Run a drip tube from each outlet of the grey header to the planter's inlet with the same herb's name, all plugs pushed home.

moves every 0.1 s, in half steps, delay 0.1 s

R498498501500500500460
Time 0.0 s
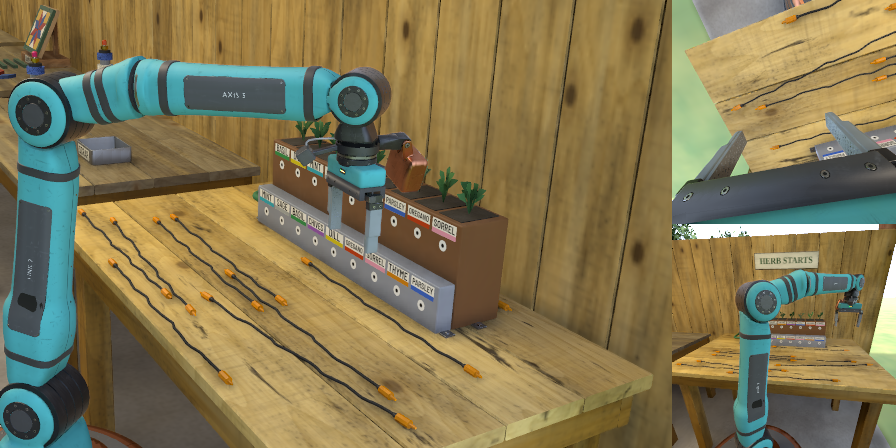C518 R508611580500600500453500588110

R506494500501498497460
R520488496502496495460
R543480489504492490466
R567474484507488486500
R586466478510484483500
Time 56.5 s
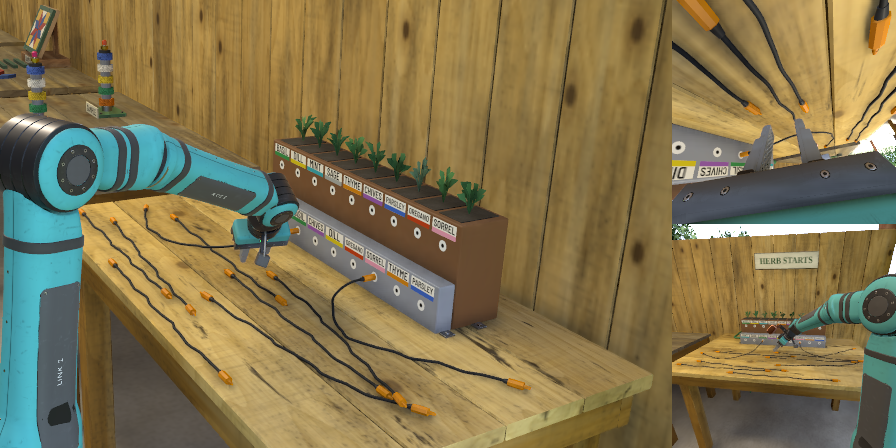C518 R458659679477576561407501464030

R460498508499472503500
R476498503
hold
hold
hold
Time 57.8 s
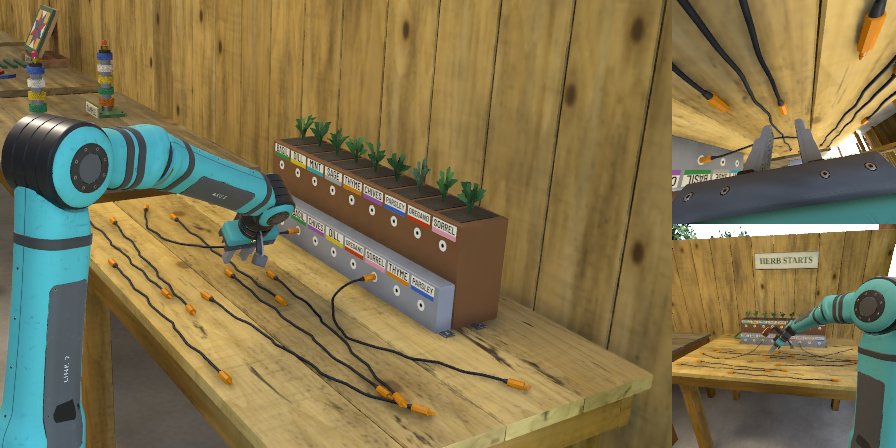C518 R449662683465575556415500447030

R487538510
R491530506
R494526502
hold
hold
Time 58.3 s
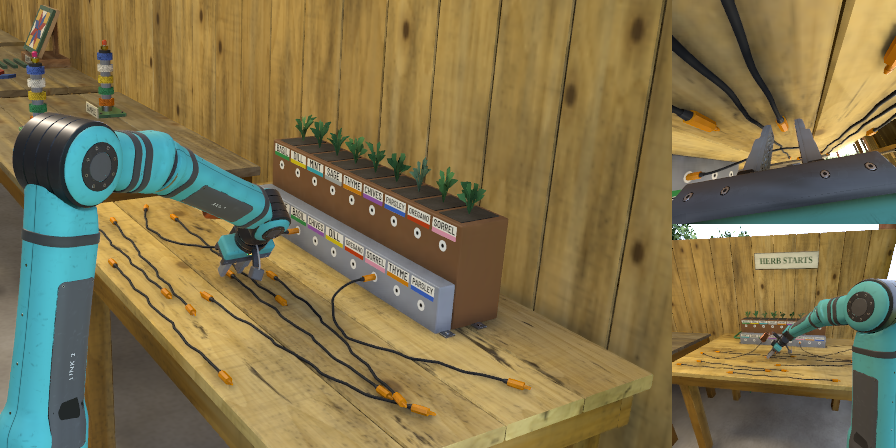C518 R447671685464575555416500445030

R499500498
R499498498500500500470
hold
hold
hold
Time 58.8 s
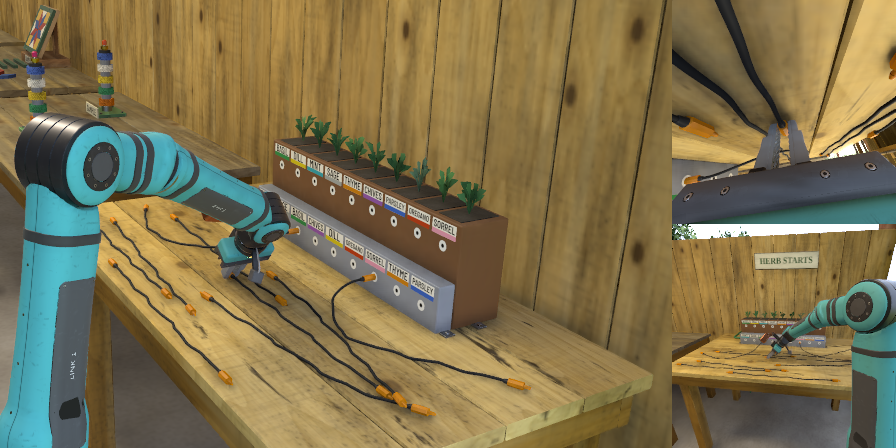C518 R447672685464575555416500445012

R499496498
R497484503500502500500
R493470509500504500500
R480454530500512500500
R466446550502520499500
R452442573502530499500
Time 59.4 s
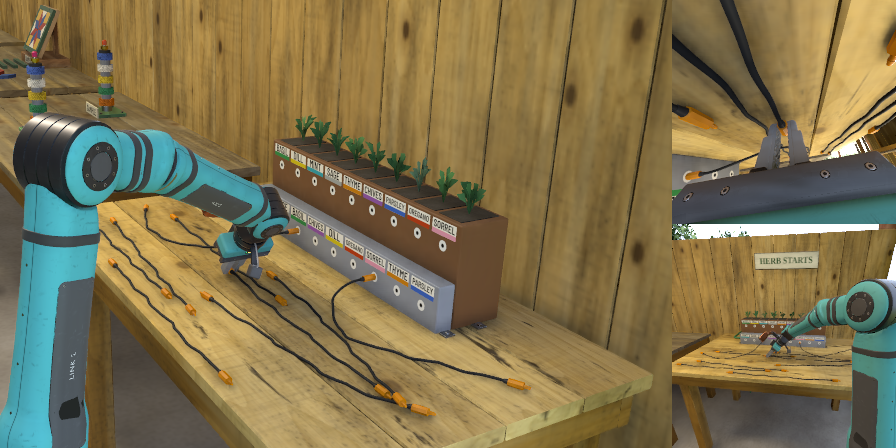C518 R446669687465576555415500447012

R445440587502534499500
R440436596502536499500
R439436598502538499500
R437436599502538499500
R436436597502538499500
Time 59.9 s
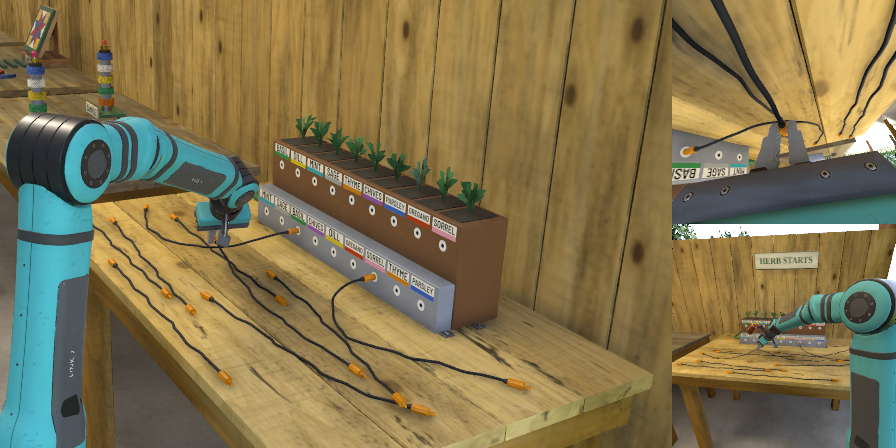C518 R435658704478576561406500467012

R438436597503538501500
R440436596503538501500
R440438596503538501500
R440438596502538499500
R440438598502540499500
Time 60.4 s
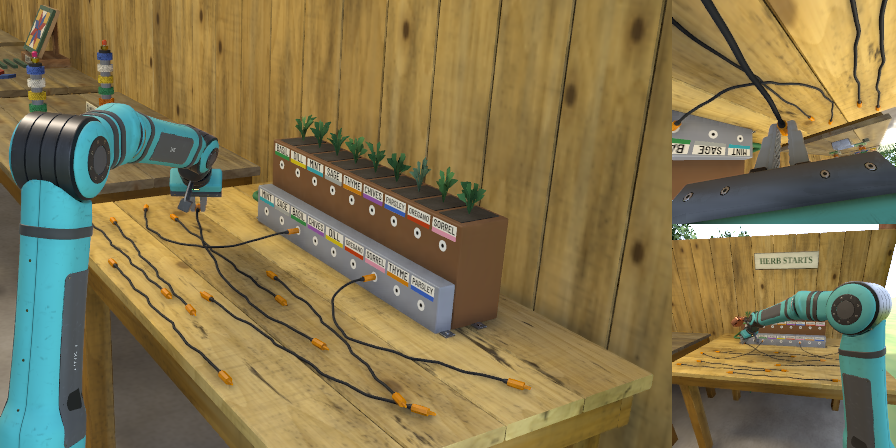C518 R423646723495576565400500493012

R445440598502540499500
R452448595502542499500
R463458590502544499500
R479472582503544501500
R494486571503544501500
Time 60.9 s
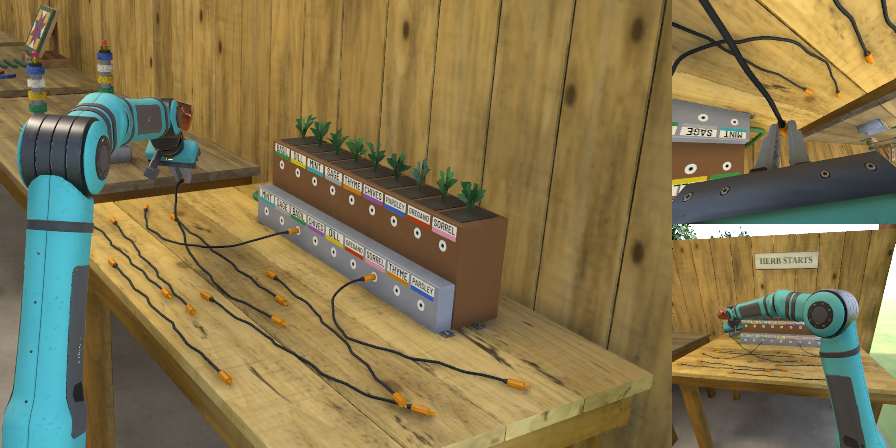C518 R412635743514576564402500521012

R516504560502544499500
R535520548502542499500
R556540538500544500500
R574556528500544500500
R587568518500544500500
